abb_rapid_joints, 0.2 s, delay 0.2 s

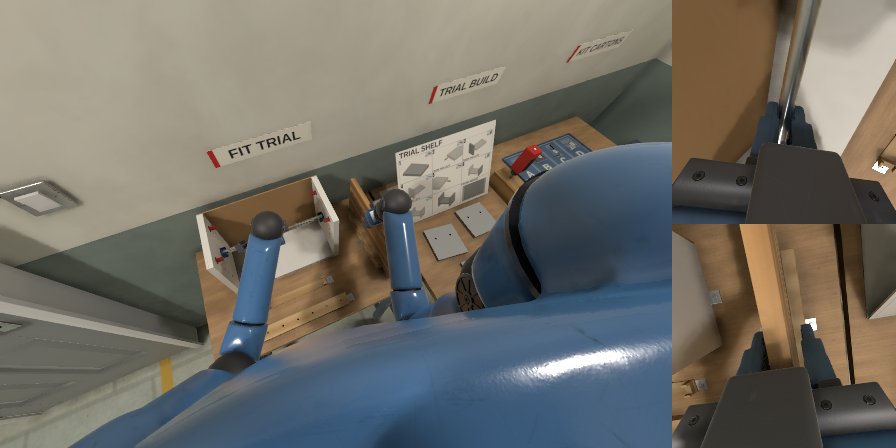R joints 19 -5 113 6 -88 -18, 456 -320 130, 34 0 -94, 0 -100 0, 36. L joints -31 10 98 -13 -86 -60, 529 1 154, 43 0 -90, -90 0 -43, 15. Torso joints 801. Base. Camera 91 -27 891, 46 -20 -87, -40 -92 0
T_ROB_R: MoveAbsJ [19.0,-5.4,112.7,6.3,-88.2,-18.1], vmax, fine, tool0;
T_ROB_R: g_MoveTo 36.3;
T_ROB_L: MoveAbsJ [-31.1,10.1,97.6,-12.7,-85.8,-60.2], vmax, fine, tool0;
T_ROB_L: g_MoveTo 14.8;
Set_torso [801.4];
Set_base [0.0,0.0,0.0];

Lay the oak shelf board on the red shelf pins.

T_ROB_R: MoveAbsJ [19.0,-5.3,112.8,6.3,-88.4,-18.1], vmax, fine, tool0;
T_ROB_R: g_MoveTo 0.0;
T_ROB_L: MoveAbsJ [-30.9,10.0,97.5,-12.3,-85.6,-60.2], vmax, fine, tool0;
T_ROB_L: g_MoveTo 33.8;
